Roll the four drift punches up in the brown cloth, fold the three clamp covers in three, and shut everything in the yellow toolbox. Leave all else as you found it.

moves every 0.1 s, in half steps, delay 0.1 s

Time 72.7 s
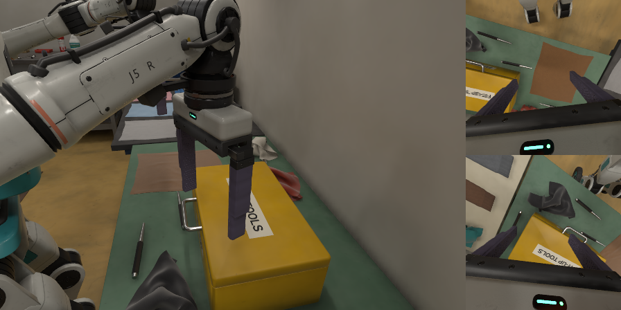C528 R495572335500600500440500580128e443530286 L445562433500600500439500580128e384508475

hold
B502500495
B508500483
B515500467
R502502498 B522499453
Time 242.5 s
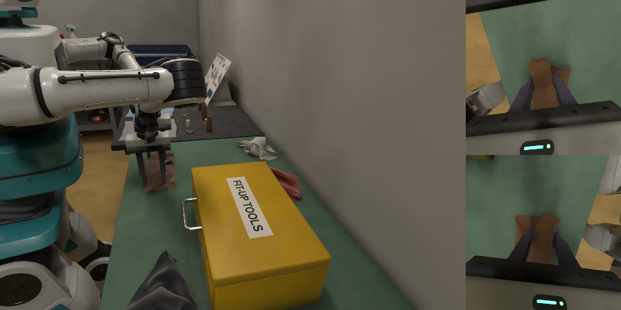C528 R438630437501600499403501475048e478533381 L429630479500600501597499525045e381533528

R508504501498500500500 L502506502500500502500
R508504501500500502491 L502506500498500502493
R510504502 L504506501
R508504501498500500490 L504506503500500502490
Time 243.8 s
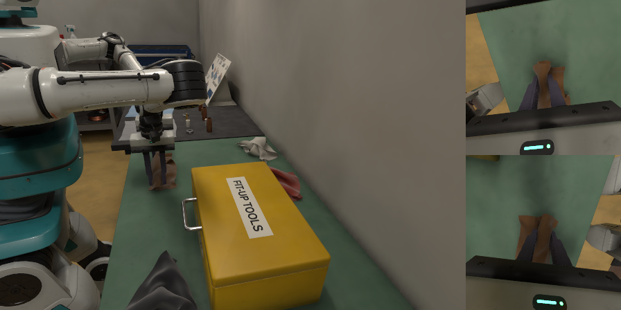C528 R441630437500600499403500475031e478533380 L431630479500600501597500525021e383533527

hold
L500506500500500502490
L500506500500500502490
L500506500500500500490
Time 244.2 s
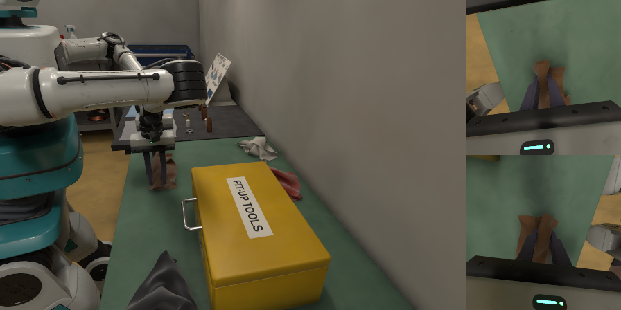C528 R441630437500600499403500475031e478533380 L431630479500600501597500525019e382533528

hold
hold
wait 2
R504502499497500506500 L500504502497500508500
R504498501496500514500 L500502500496500516500
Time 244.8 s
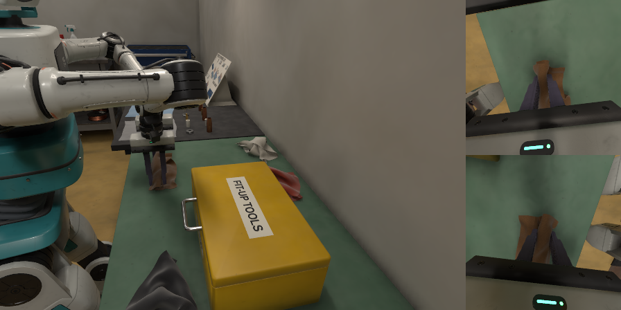C528 R441630437500600499403500475031e478533380 L431630479500600501597500525019e382533528

R502494500493500521500 L502500500494498523500
R500492500491500529500 L502496500494498527500
R500492500493502531500 L500496500493500529500
R500490500493502531490e504520486 L500494500493500531500
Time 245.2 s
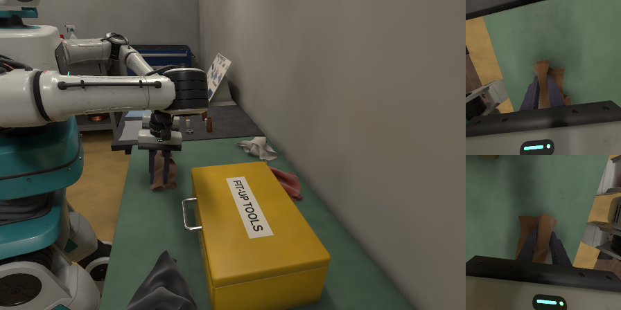C528 R441629437484599494405483475030e480537376 L431629479483599496595517524018e388533525

R498490500493500529500 L498494500493498531500
R496490499491500529500 L498494500493498529500
R496492499491502531500 L498494500493498529500
R496492499493500531500 L498496500493498531500
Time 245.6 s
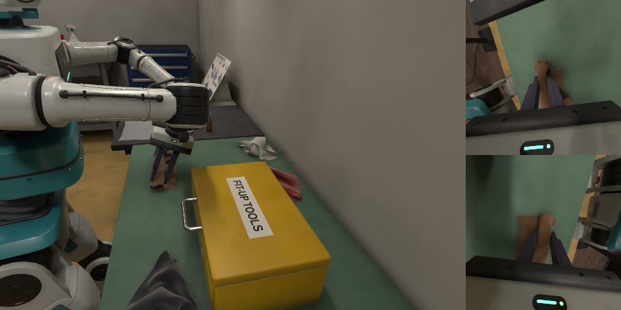C528 R441627437461591488411460477030e480543374 L431628479460591491588541522018e397536519

R496492499493500529500 L498496498493498531500
R496492499493500529500 L498496500493500529500
R494492501493500531500 L496496499493500529500
R494492501493500529500 L496496499496498528500
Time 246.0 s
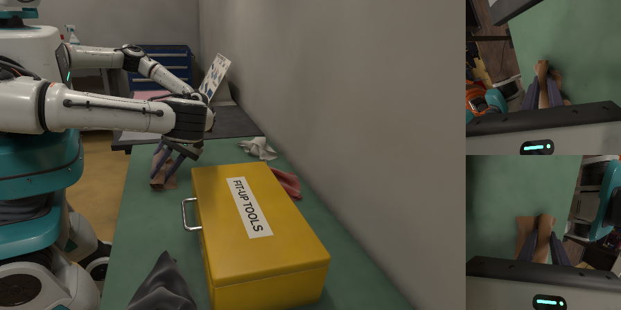C528 R440625437440579483424438481030e478551376 L430627479439578485576563519018e407542511

R496494499494500523500 L498498498497498522500
R496496499496500516515 L498498498498498516515
R496494499497500508500 L496496497499500508500
R496492499 L496494499500500502500
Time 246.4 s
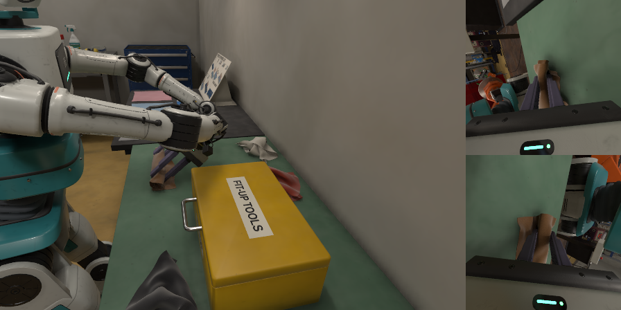C528 R440625437427565480436424485030e474557381 L429626479426565482563576516018e413548503

R494492501 L496492499
R494494499 L496494499
L498500500
R502500500
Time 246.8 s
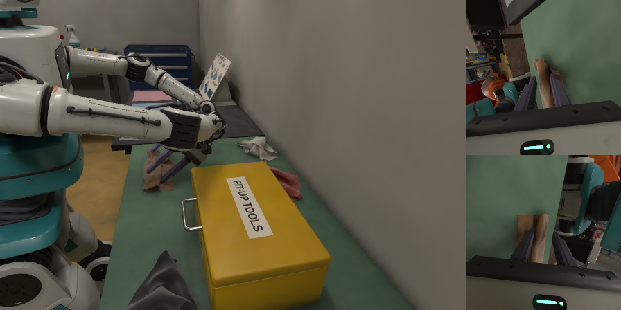C528 R438623437426565480437424485045e474556380 L428624478426564481562577516032e413548504

R506500501e500492502 L504500501
R510500502 L510500504500500498500
R518502503501500496500 L517500505501500496500
R523500506503500492500 L523500506503500492500
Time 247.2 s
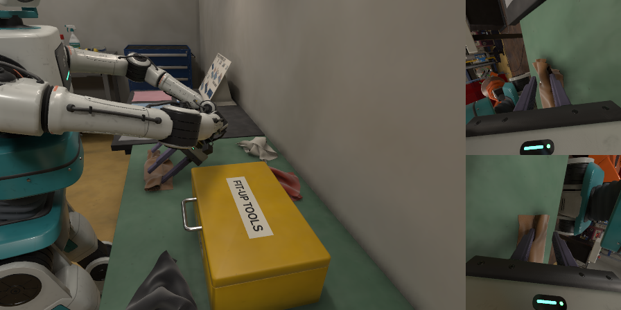C528 R440623437426565480437424485045e474555381 L429624479426565481562576516033e413548503

R529500509504500488500 L527500506504500490500
R531500509504500486500 L531500507504500486500
R531500509505500481500 L533500509505500481500
R531498507506500477500 L531498509506500477503
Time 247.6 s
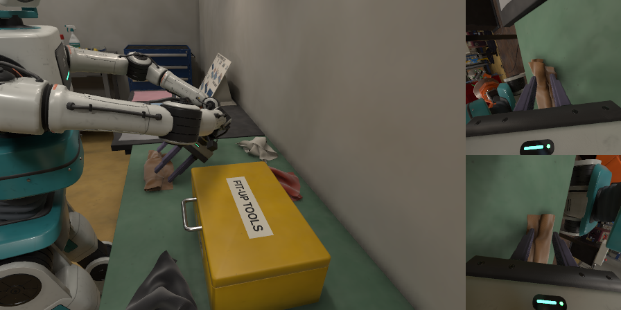C528 R446623439432571481431429483045e475553381 L435624480431570483568571518033e414546502

R523494506506500475500 L523492506506500473500
R514490504506500473504e517456480 L514488504507500471512e469454542
R508484503509500469500 L508480503507500471500
R506478501509500469509 L506474503507500469520
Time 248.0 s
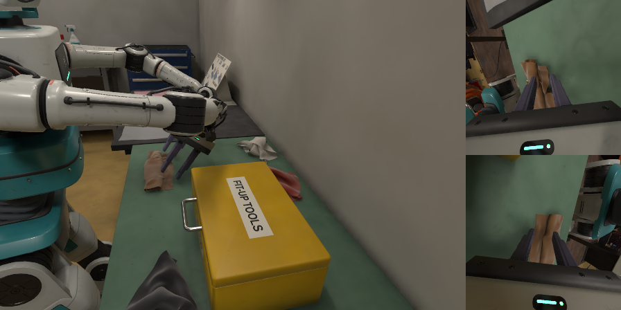C528 R451622440447583485419445480045e478545378 L441623482447584487581555521035e410538509

R504480499509498469500 L504476501507500469500
R500484500507498469514 L500480500509500469513
R490486498507500469500 L490484498509500469500
R483488495507500469519 L479488495507500471518
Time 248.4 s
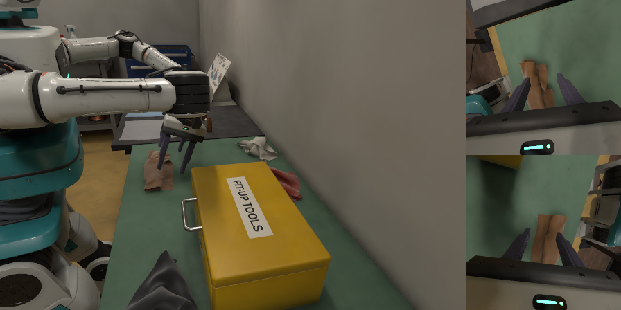C528 R451617440470595491408468476066e481535374 L441618482469595493592532524068e399529518

R471492491507500471500 L467492491507500471500
R463494490508500473510e489456519 L461494490507500471509
R467494491508500477500 L463496490506500477500
R475496494504498484500 L473498492502500484500
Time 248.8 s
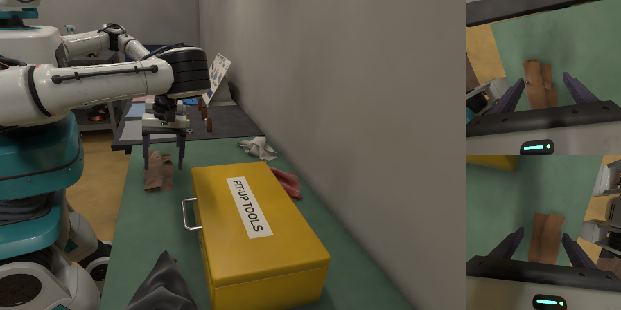C528 R445615439493600497403492475096e480525375 L435616480492600499596508525096e385524526

R486500496501500492500 L484500496
L494500499500500500500
L500500500
hold
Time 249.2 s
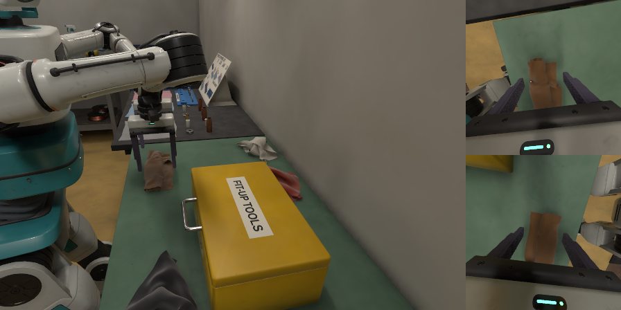C528 R442615438501600499403501475096e478522378 L431615479500600500597500525096e380524528

R498500500500500500475 L500500500500500500475
R492504501 L494504497
R484508500500498500460 L487508494500500500460
R478514499500498500460 L483514491500500500460
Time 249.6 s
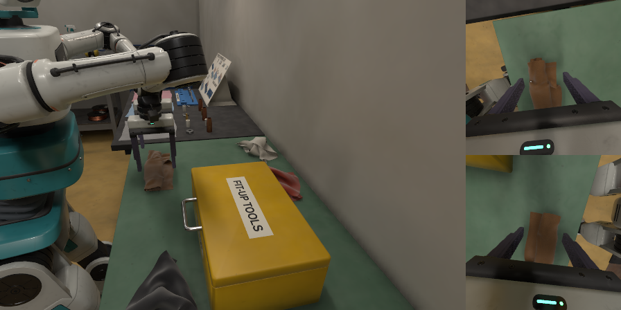C528 R441615438501600499403501475088e478522378 L431616479500600500597500525096e380524528

R474518498500500500460 L482518487500502500460
R478520501500500500470 L484520487500500500460
R484520501500500500487 L487522490500500500464
R490520500 L491520495
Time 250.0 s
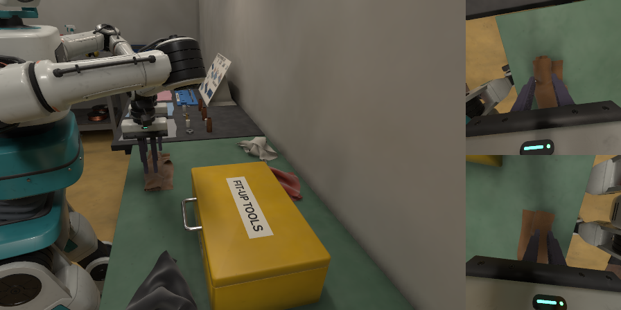C528 R436619437501600499403501475018e477524382 L427619476500600501597500525030e379526528

R494518501 L494518497
R498514502 L498512498
R500510500 L500508500
L500506500
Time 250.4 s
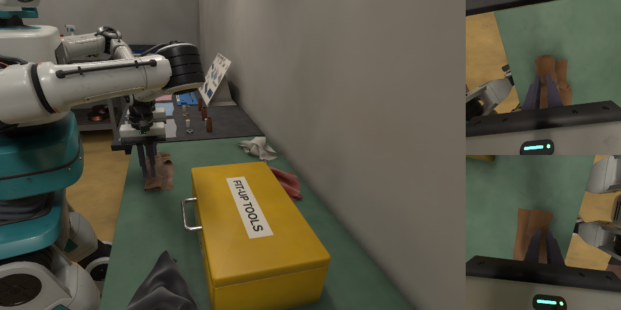C528 R435623438501600499403501475014e476527383 L426623476500600501597500525014e380528528

hold
hold
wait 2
R500502500
hold
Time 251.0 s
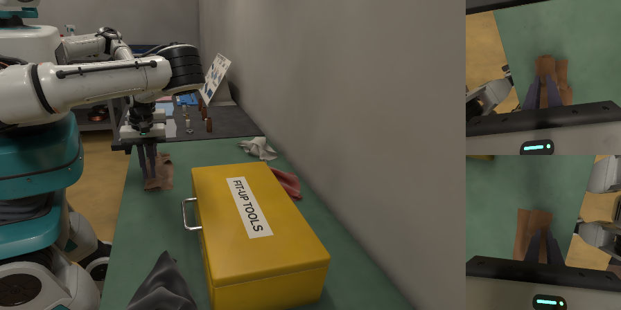C528 R435623438501600499403501475014e476527383 L426624476500600501597500525014e380528528

L500502500
R500502500
hold
hold
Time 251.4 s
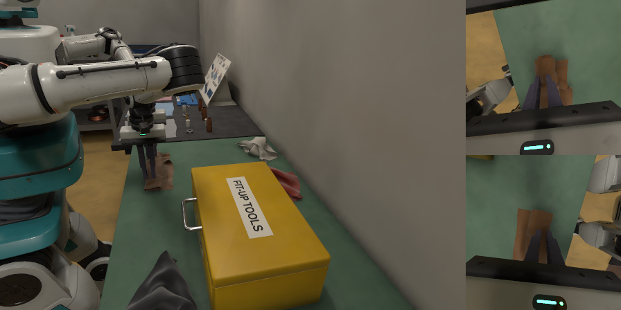C528 R435624438501600499403501475014e476527383 L426624476500600501597500525014e380528528

R500502500 L500502500
R502502500 L504502501
R508502503 L510502504
R514502504 L514500504
R516500504 L514500502
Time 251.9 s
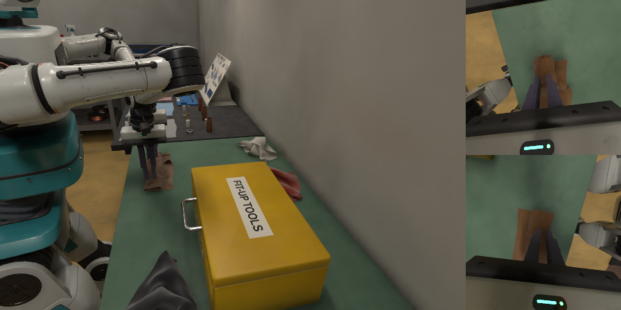C528 R435624438501600499403501475014e476528383 L427624476500600501597500525014e381529528

R516500504 L514502502
R514502504 L514502504
R514504502 L514500504
R514504502 L514502504
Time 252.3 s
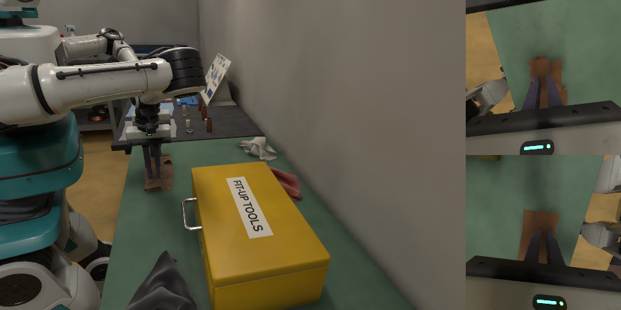C528 R439625439501600499403500475014e477528382 L430625477500600501597500525014e383529527

R514504504 L514502504
R516504504 L514502504
R516504504 L514502504
R514504504 L514502502
